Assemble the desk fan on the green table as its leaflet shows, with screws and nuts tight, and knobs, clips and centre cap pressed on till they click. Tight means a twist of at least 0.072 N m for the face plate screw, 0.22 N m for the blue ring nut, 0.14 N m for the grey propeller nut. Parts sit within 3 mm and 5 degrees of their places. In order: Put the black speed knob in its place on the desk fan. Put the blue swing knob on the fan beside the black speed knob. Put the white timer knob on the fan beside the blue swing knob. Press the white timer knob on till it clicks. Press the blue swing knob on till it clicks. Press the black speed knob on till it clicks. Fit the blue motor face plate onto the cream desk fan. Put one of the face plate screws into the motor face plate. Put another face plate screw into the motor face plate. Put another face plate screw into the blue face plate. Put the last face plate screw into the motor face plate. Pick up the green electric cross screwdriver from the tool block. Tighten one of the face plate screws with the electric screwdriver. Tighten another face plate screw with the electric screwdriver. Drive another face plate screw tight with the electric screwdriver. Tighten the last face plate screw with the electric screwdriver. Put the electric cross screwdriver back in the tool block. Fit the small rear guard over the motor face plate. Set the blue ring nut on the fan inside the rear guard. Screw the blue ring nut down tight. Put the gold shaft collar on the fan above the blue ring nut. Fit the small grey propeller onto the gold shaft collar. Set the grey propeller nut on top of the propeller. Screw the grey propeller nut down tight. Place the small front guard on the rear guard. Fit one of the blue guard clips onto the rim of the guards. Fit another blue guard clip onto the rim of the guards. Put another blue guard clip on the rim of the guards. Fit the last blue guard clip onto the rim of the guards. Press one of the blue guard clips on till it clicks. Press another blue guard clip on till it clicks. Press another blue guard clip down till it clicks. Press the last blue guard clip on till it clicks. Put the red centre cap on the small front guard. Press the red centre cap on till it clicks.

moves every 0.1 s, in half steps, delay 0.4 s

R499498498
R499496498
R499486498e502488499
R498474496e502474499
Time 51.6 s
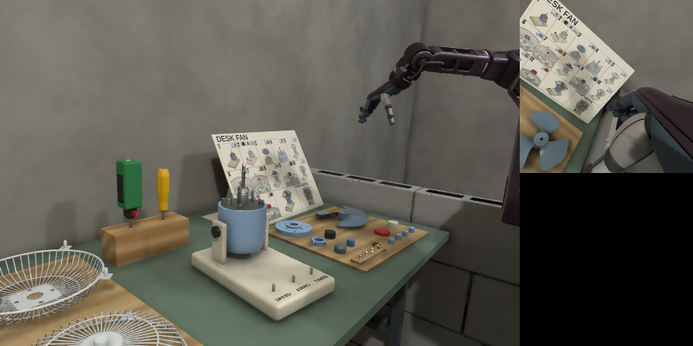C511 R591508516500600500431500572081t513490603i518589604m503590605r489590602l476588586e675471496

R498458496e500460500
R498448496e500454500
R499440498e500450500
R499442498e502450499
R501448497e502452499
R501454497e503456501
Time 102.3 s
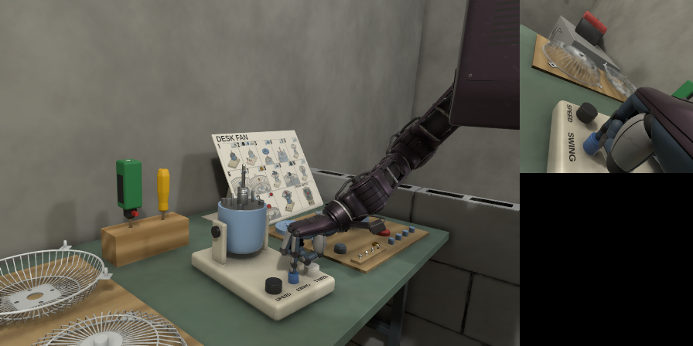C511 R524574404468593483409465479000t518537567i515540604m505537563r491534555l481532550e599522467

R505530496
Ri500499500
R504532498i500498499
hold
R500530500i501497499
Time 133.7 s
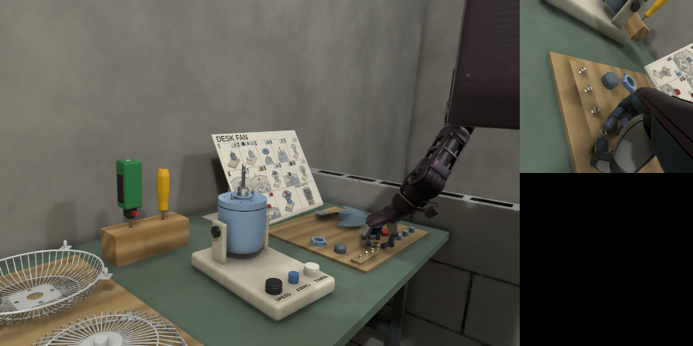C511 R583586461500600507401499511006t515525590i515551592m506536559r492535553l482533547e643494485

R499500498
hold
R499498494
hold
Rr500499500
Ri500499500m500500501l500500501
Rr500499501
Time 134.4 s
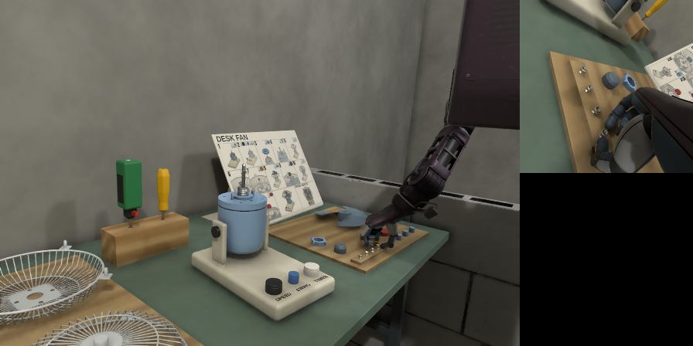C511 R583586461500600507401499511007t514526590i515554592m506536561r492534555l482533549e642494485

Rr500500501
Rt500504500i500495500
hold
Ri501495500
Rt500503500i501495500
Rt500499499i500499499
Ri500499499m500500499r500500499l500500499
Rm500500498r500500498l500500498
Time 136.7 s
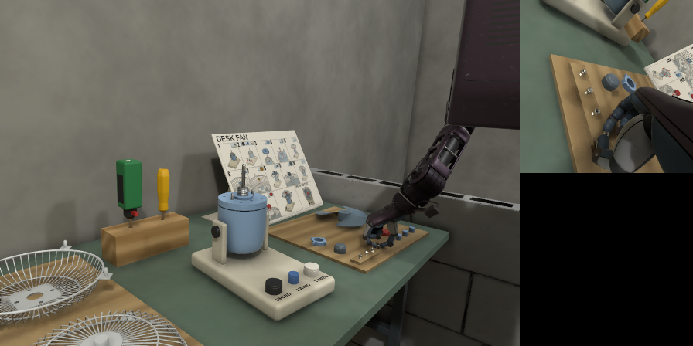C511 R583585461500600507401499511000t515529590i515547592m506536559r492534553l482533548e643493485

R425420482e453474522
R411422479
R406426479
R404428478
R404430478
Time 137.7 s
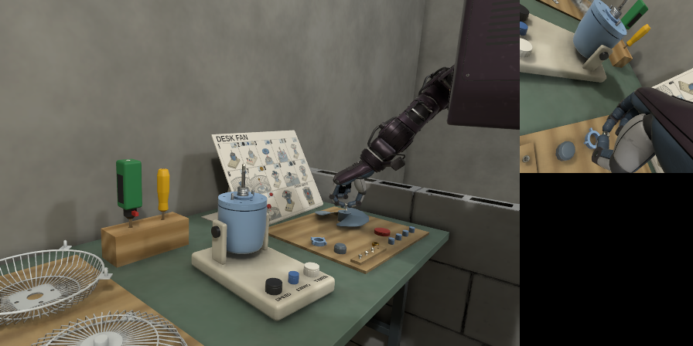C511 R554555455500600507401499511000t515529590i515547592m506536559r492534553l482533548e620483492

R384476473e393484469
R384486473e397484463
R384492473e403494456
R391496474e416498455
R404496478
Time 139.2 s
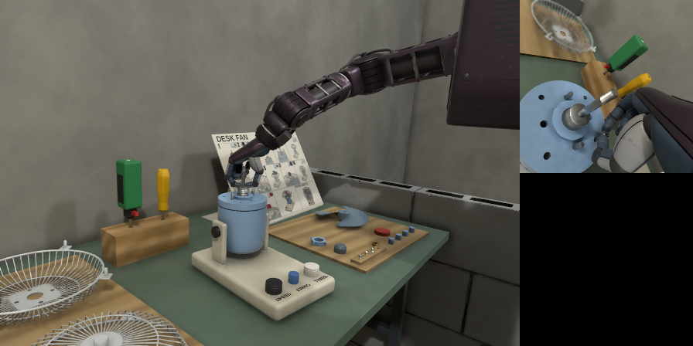C511 R497546443501600507401500511000t515529591i516547592m506536559r492534553l482533548e571479476

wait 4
R501500497
R501502497
hold
R501502497
R501502497
R501504497
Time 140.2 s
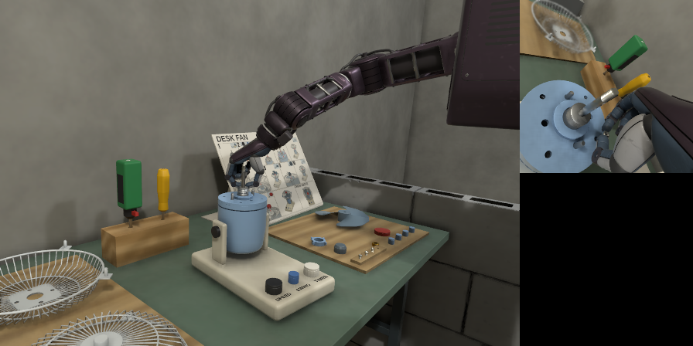C511 R498546443500600507401500511000t515529591i516547592m506536559r492534553l482533548e572479476

R499506498
R499506498
R501506497
R501504497t500502499i500499499l501501499
R501504497
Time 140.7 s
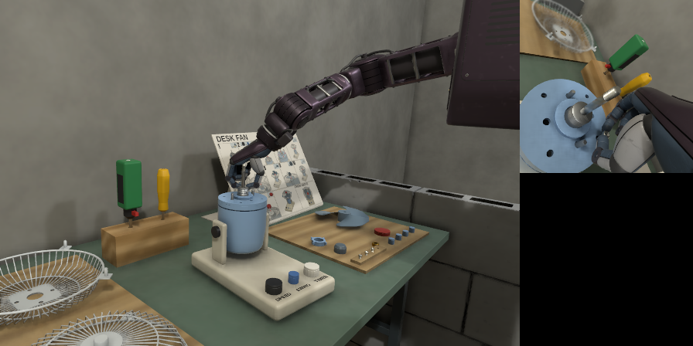C511 R498547443500600507401500511000t515529591i516547592m506536559r492534553l482533548e572480476

Rt500505500i500497500m500500503r500500503l500500502
Ri500497501
hold
Rt499500500i499500500
Rt500502499i500498499m500500499r500500499l500500499
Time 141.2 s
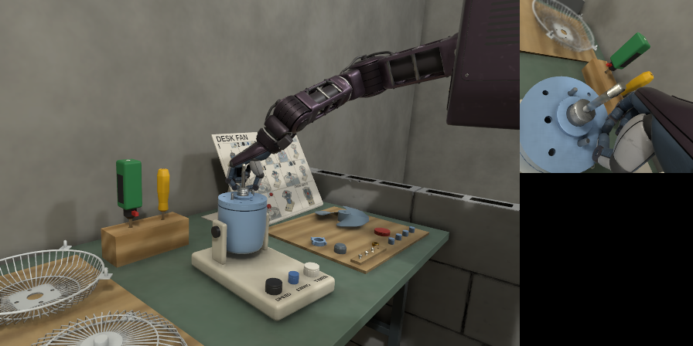C511 R498549443501600507401500511000t515531590i516545591m506536559r492534553l482534547e572481476

Rm500500498r500500498
Rl501500498
Rm500500498r500500498
R501490497t500501499i500499499
R501470497t500498500i500503500m500500501r499500500l500500501
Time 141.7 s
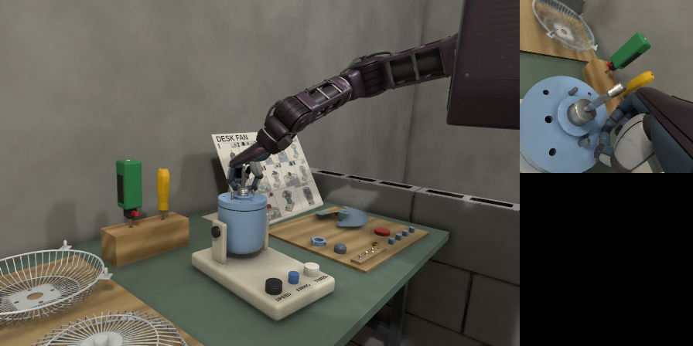C511 R498549443500600507401500511000t515533591i516543592m506536562r492534555l482533549e572481476

R503464512506500498500t500494500i499508500r500500502
R509482537514498496500t500493501i499509500r500500502
R516516563524496494500t500494500m499500502l500500502
R518548577528494495500l500500501
R518566584529494492500e510518504
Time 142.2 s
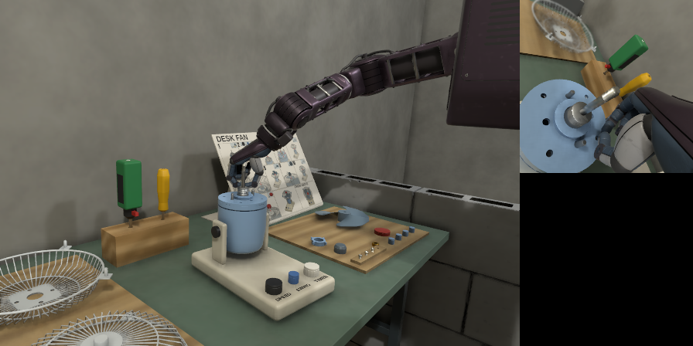C511 R498545443501600508401500511000t514532591i516546592m506536560r492534554l482533549e572478477

R519574581529494492500e506524499
R519574581532494493500
R519572576530494494500
R518566573527494493500
R516556563524494494500
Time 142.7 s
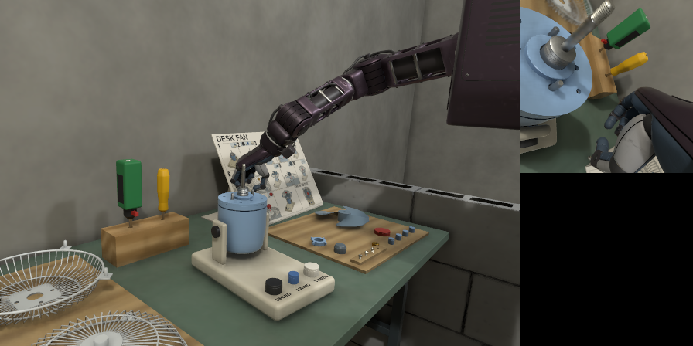C511 R502555462505596528400503507006t514526591i515553592m505536562r492534555l482533550e575480478

R511546547518496497500
R506540525512498497500
R504530509
hold
hold
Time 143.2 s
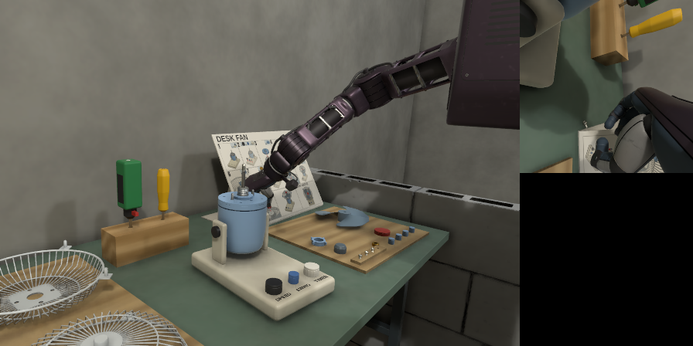C511 R506569479508588548400507504006t514526591i515553592m505536562r492534555l482533550e576488477

R499498498501500502500
hold
hold
hold
Rt508503502i499505504m500500503r500500501
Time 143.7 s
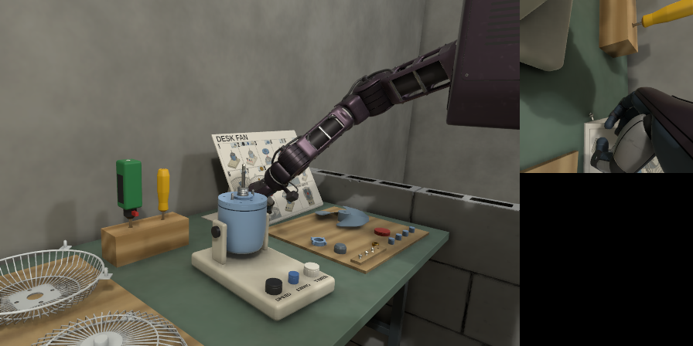C511 R507573481509586550400508504006t514526591i515553592m505536562r492534555l482533550e576491476

Rt527517500i498527508m499508524r500499511l500499503
Rt538532491i500549502m498542543r497518538l498505523
Rt533544479i507557488m498579528r494560542l490532537
Rt511546471i507538486m500580503r493587515l481561524
Rt493535477i507517489m501552484r496572490l483562502
Rt492519485i504505496m501518489l494539489
Rt494506497i503499501m500499500r500508492
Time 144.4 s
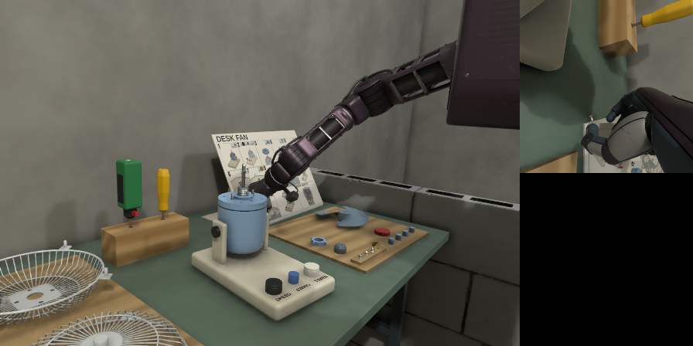C511 R506573481508586550400507504014t547545589i513589599m503556599r491537581l485534564e576491476

Rt497495507i502492507m500466515r501483511l501498502
Rt492488514i502482513m501423501r504437514l506470512
Rt484483515i501480513m501418464r506414483l514440497
Rt483485509i501485509m501446449r505433454l515440470
Rt486492503l506464458
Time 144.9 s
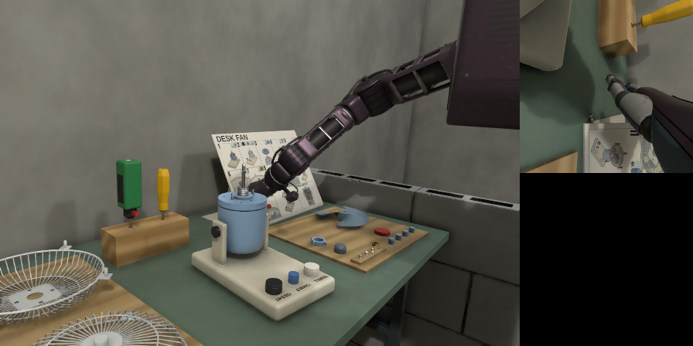C511 R506573481508586550400507504020t549586562i522615586m504620593r485619584l465597577e576491476

Rt493495502i500496502m500499486l505491470
Rm500500496
R502500499r500501496l501500497
R502508504t500499500r500500498
R501518513r500500498
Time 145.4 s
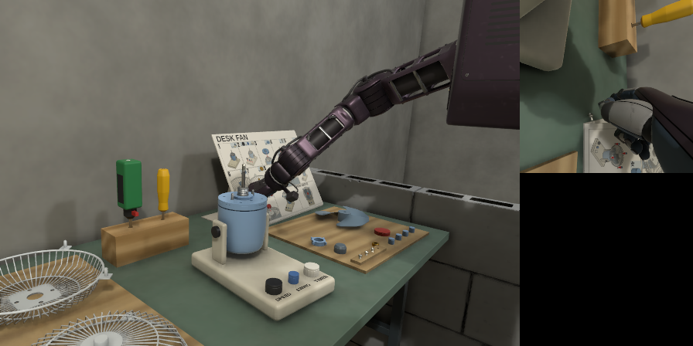C511 R506573481508586550400507504000t529568578i524594601m505534556r491531554l480531552e576491476

R499526518r500500499e496512491
R500530522
R501530523
R502530525
R501520523
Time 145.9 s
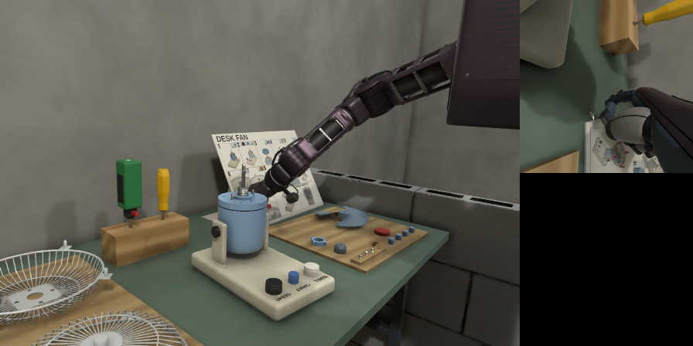C511 R507576482508586550400507504000t528566579i524592602m505533554r491531550l481531546e576493475

R502512519
R499502513
hold
hold
hold
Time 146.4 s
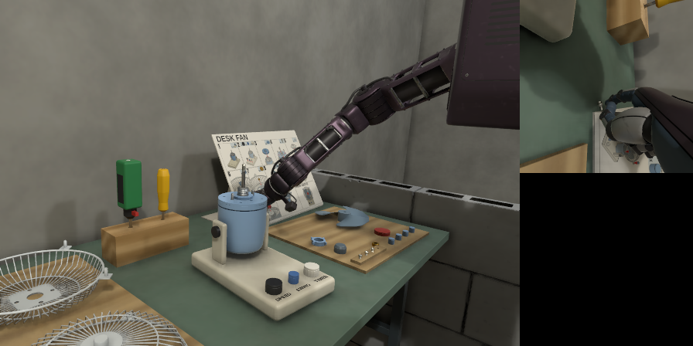C511 R507582488508586550400508504000t528566579i524592602m505533554r491531549l481531546e576497473

hold
R501500497
R501502497
R501504497
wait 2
R499502498
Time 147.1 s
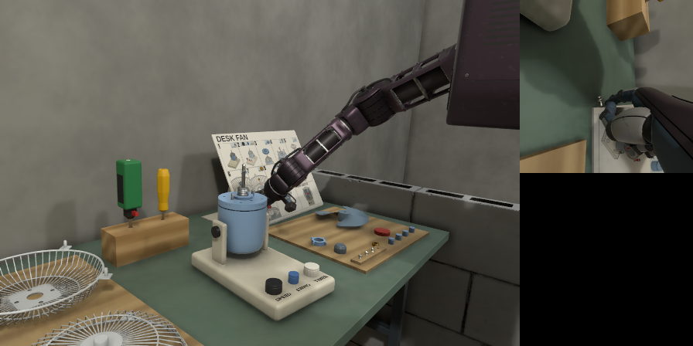C511 R507583490508586550400507504000t528566579i524592602m505533554r491531549l481531546e576497473

hold
R501502497
R500500496
hold
R499500498
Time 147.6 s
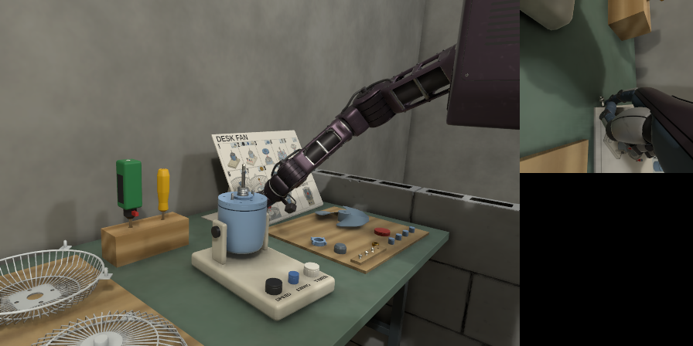C511 R507583490508586550400507504000t528566579i524592602m505533554r491531549l481531546e576498472

R499500498
hold
hold
hold
hold
R501500497
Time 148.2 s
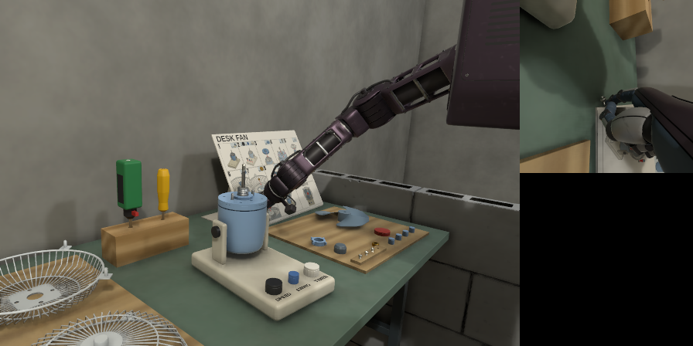C511 R507584490508586550400507504000t528566579i524592602m505533554r491531549l481531546e576498472

R502500495
R501500491
R500498489
R499498487
R499498487i501500500
R499500487
R499500487
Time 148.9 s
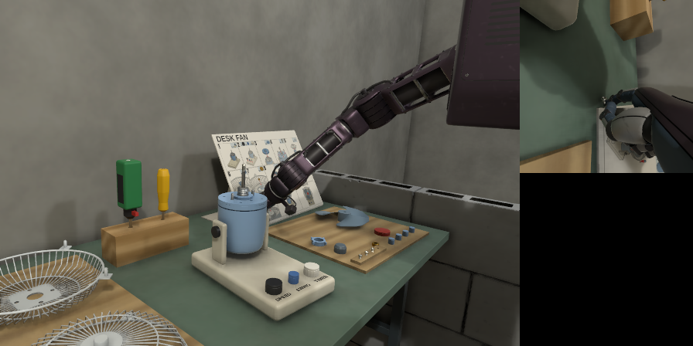C511 R507584489508586550400507504000t528566579i524592602m505533554r491531549l481531546e576498472

R500500489
hold
R500498496
hold
R501498497
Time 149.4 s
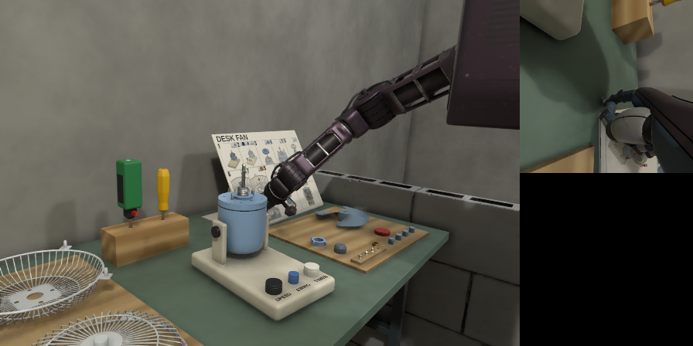C511 R507584487508586550400507504000t528566579i524592602m505533554r491531549l481531546e576499472

hold
hold
R499500494
R500500489
R499498483
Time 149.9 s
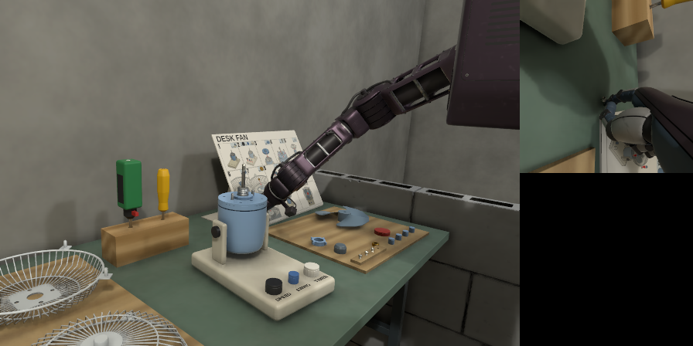C511 R507584486508586550400507504000t528566579i524592602m505533554r491531549l481531546e576499472

R500498480
R500498480
R498500481
R498500481
R499500483
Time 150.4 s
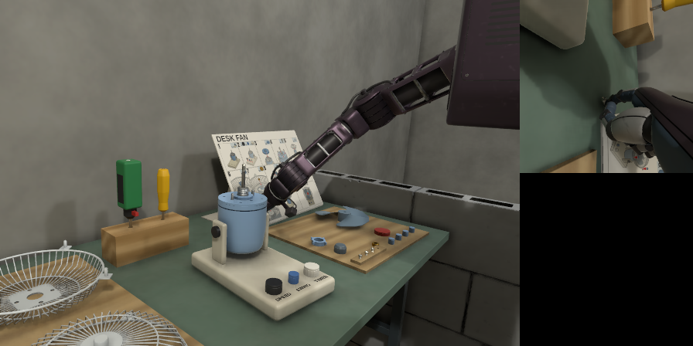C511 R507584484508586550400507504000t528566579i524592602m505533554r491531549l481531546e575499471

R500498485
R500498489
hold
R501498497
R501494497e494490502
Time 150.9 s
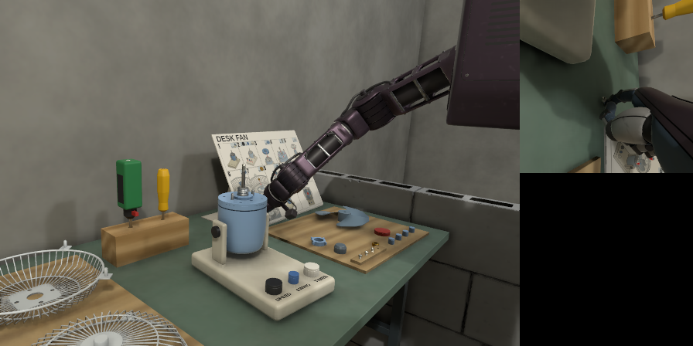C511 R506584481508586550400507504000t528566579i524592602m505533554r491531549l481531546e575499471

R500486500
R499478498
R500472500
R501470497
R499472498
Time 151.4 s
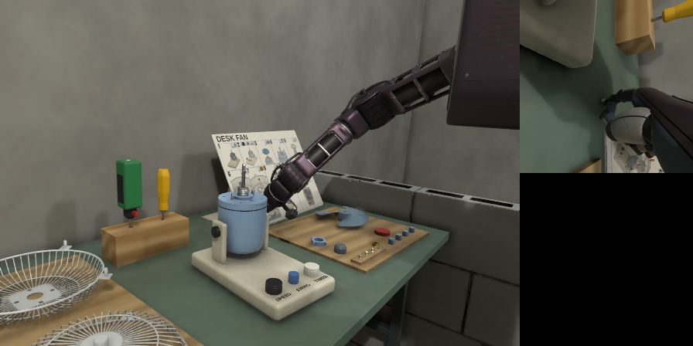C511 R506583480508586550400507504000t528566579i525592602m505533554r491531549l481531546e574498471

R500480496
R499488498
R499494498
hold
hold
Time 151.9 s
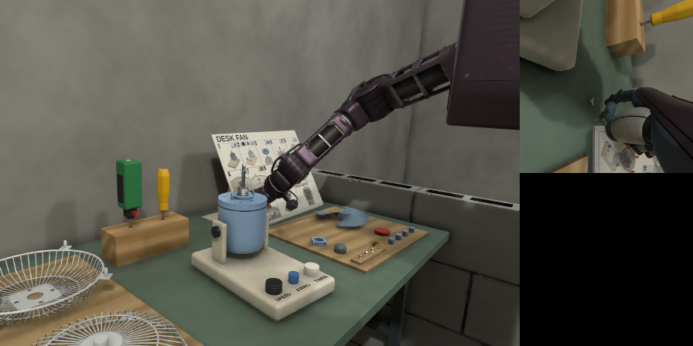C511 R506577480508586550400507504000t528566579i525592602m505533554r491531549l481531546e575494474

hold
Rt500498502i499500500
Rt499486514i496499501m500501501
Rt495464525i492498502m500501504r500500501
Rt491442524i492497502m501501505r500501504l501501502
R501498497t489442513i493497501m500502506
Rt489455501i495498500m500502505
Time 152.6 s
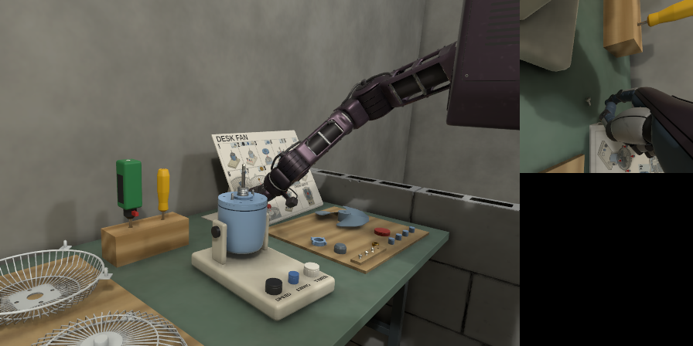C511 R506577480508586550400507504000t528563583i523592602m505534554r491531549l481531546e575493474

Rt492475496i497499500l500500501
Rt496488497r500501501l500500501
hold
Rt500506500i500491500r500501502l501501502
Rt500513496i500483491r500501502
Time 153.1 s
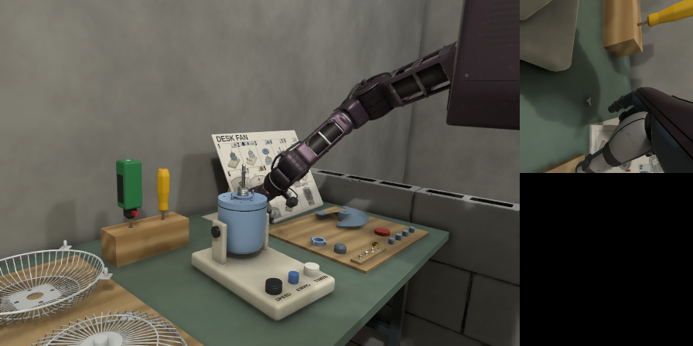C511 R506577480508586550400507504056t514494605i513589604m505536562r491532553l482532548e575493474

Rt500513494i500484489
Rt500512487i500489488
Rt500511489i501491494
Rt500511493i501490498
Rt501511497i502488499
Rt501512499i501489500
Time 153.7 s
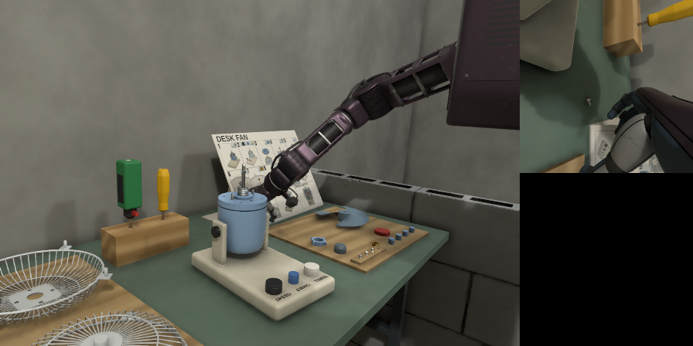C511 R506577480508586550400507504038t513503600i513571595m505536562r492534555l482533550e575493474

Ri500495500
Ri500496500
Rt500504500
Rt500495500i501496499l500500499
Rt500496500i500499500
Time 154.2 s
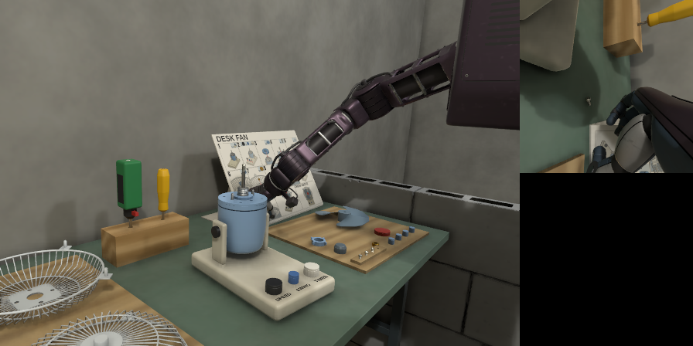C511 R506577480508586550400507504013t514520591i515556592m505536562r492534555l482533550e575493474

Rt500498500i500499500
Rt500504499i500498499m500500499r500500498l500500499
Rt501504500i500500501m500501500r501500500l500500501
Rt500501500i500499500r500500501l500500501
Rt500502499i500497499m500500499r500500499l500500499
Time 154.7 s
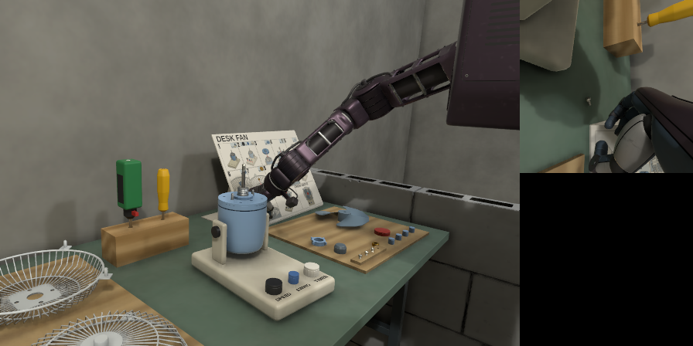C511 R506577480508586550400507504011t514521590i515553591m505536562r492534555l482533550e575493474

R494502496498498501500t500500499i500499499m500500501r499500500l501500500
R484506494494494502500t500502500i500501500
R473512492491492504500m500500501r500500501l500500501
R463516490487490505500
R459518489485488506500
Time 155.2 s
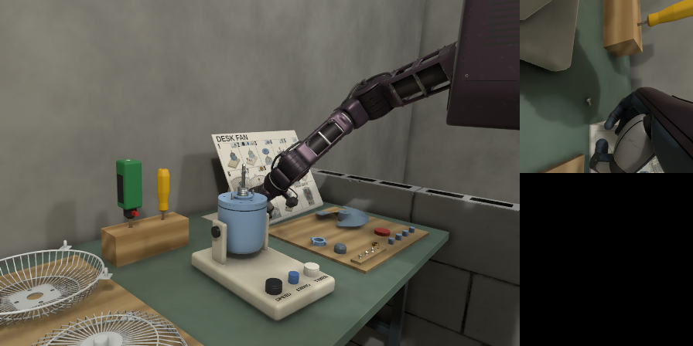C511 R506577480508586550400507503006t514525590i515551591m505536561r492534554l482533549e575493474

R459518489485486506500e487524475
R463518490487488505500
R470514491489490505500
R479508492492492506500
R488502497
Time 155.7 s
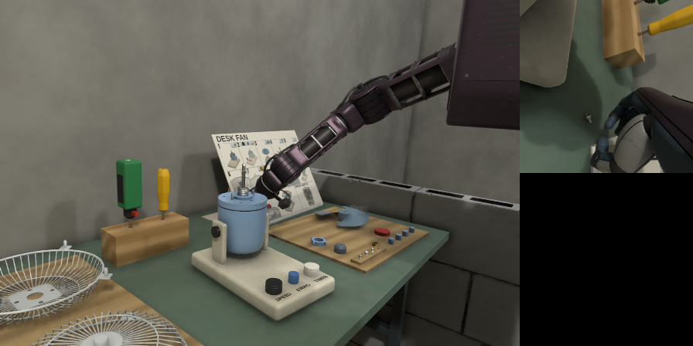C511 R498581478501591541400504494006t514526590i515553591m505536562r492534555l482533550e572497470

hold
hold
hold
R501500497
R501506497
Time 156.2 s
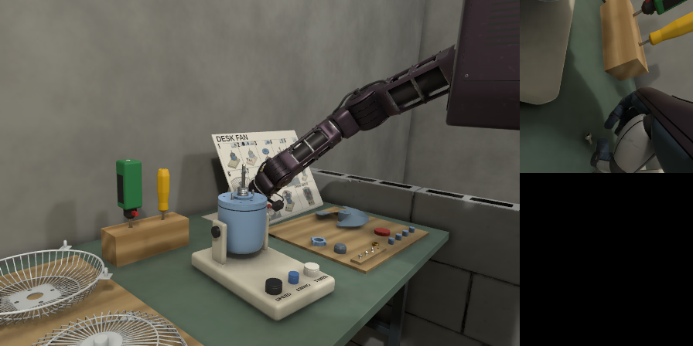C511 R493583477496593535401500489006t514526590i515553591m505536562r492534555l482533550e569499466

R501510497
R501512497
R501512497
R501512497
R499512498
R499510498
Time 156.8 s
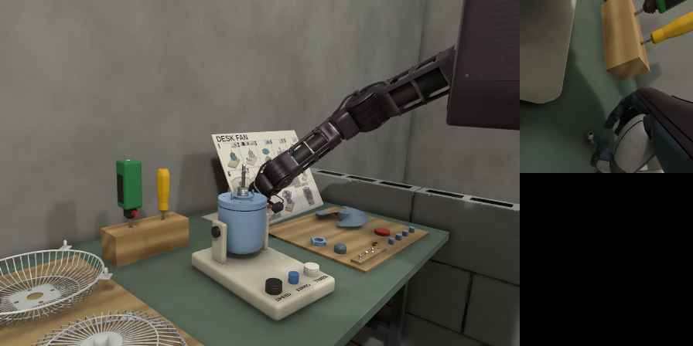C511 R493585477496593535401500489006t514526590i515553591m505536562r492534555l482533550e569501465

R501512497
R501512497
R501512497
R499512498
R501510497
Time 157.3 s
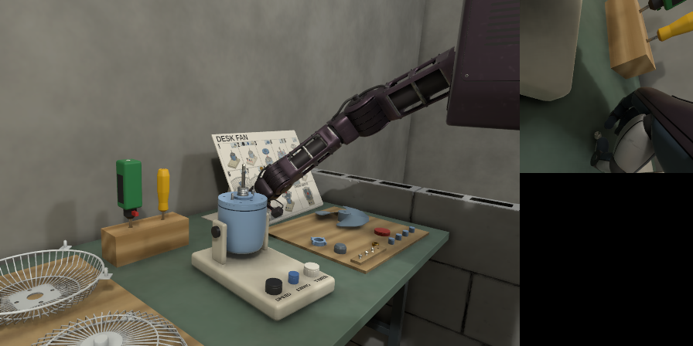C511 R493588477496593535401500489006t514526590i515553591m505536562r492534555l482533550e569503462

hold
R501498497
hold
Ri500501501
hold
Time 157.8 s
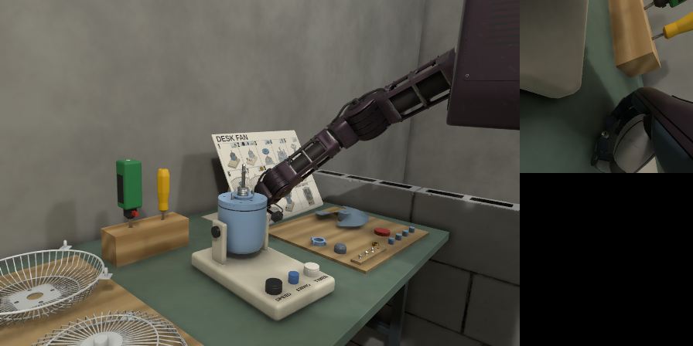C511 R493590477496593536401500489006t514526590i515552591m505536562r492534555l482533550e568505460

hold
Ri499501501
hold
R500498500
hold
R501500502502500499500
R500500500
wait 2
Rt500504500i500495500
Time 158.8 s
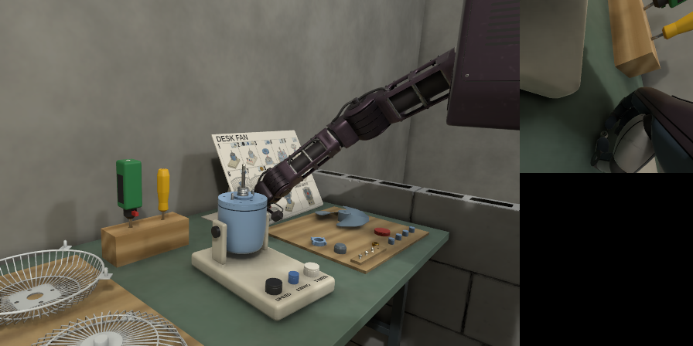C511 R493589477496593535401500489006t514526590i515553592m505536562r492534555l482533550e568505460

hold
Rt500504500i500495500
Rt500503500i500495500
Ri500495500
Rt500499500i500498499
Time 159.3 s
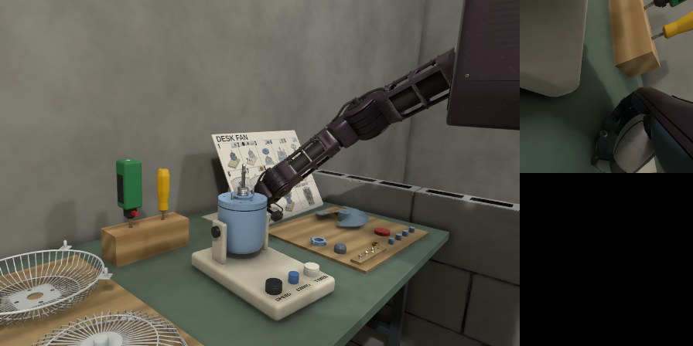C511 R493589477496593536401500489002t514529590i515550592m505536562r492534555l482533550e568504460

Rt501501498i501497497m500500498r500500498l501500498
Rm500500497
Rt501504498i501497499r500500497
Rt500503499m500500497l500500498
Rr500500498
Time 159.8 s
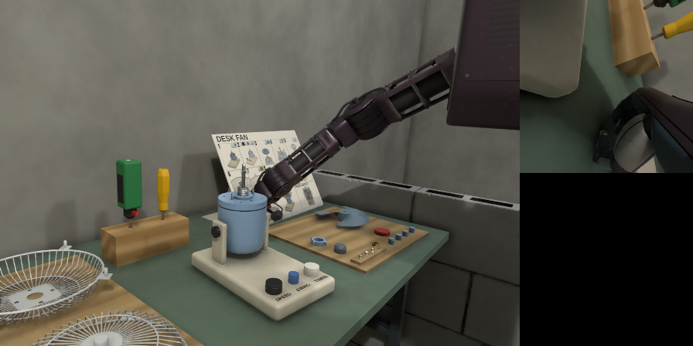C511 R493589477496593536401500489000t514529590i515547591m505536562r492534555l482533550e568505460

Ri500498500r500501498
Rl500501499
hold
R501498497
R501496497
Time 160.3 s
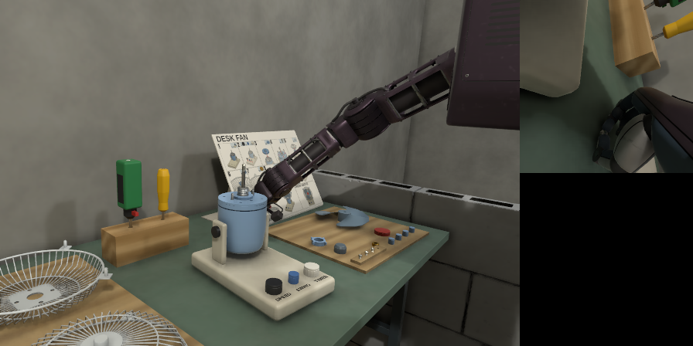C511 R493589477496593536401500489000t514530590i516547591m505536558r492534552l482533547e568505460

R502492499
R500488500e507498510
R499484498e507496512
R499484498e507494512
R501486497
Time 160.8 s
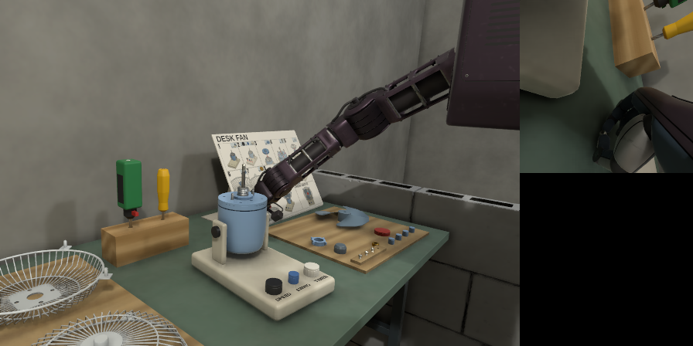C511 R493589477496593536401500489000t514530590i516547592m505536558r492535551l482534546e568504461

hold
hold
R499498498
hold
R504498498
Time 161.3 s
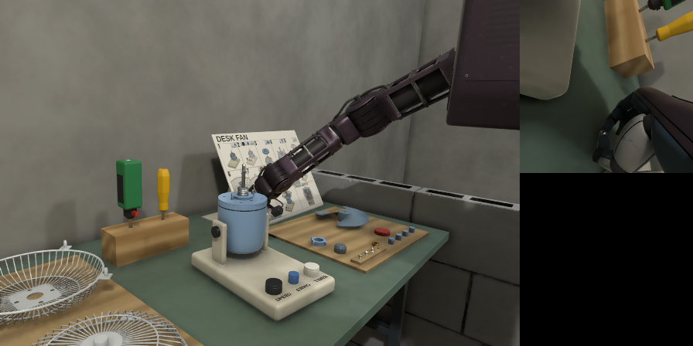C511 R493586477496593536401500489000t514530590i516547592m505536558r492535551l482534546e570503464

R519496498500492500500
R541492500502482499500
R565486500503472501500
R584482499503464503500
R594480497503460503500
R596480496503458501500
R595482499503458501500t501503499i500497498
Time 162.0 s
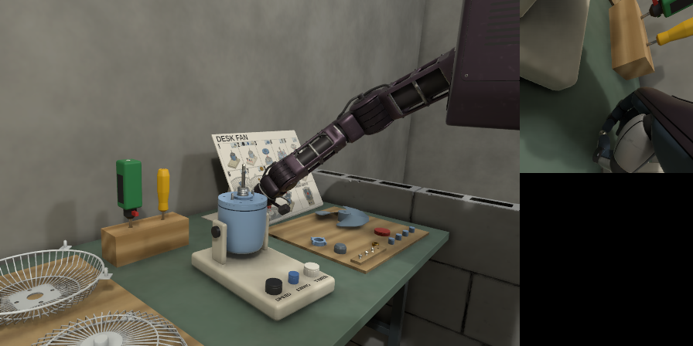C511 R499585478493593537402500479000t514530590i516547592m505536558r492535551l482534546e576501471

R593482499503458501500m500501499l500500499
R589484499503456501500i500496498r500500499
R582486498502456499500
R571492498502456499500m500500499
R560494498501458497500
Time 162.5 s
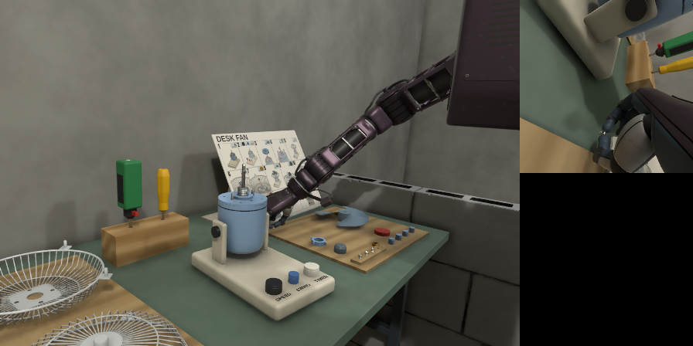C511 R521580478479591535414500449000t515530590i516546592m505537557r492535551l482534546e597495485

R549498499501458497500
R541498500501458497500
R537500500499458498500
R534500499498458496500
R532502499498458496500t501503499i501498499
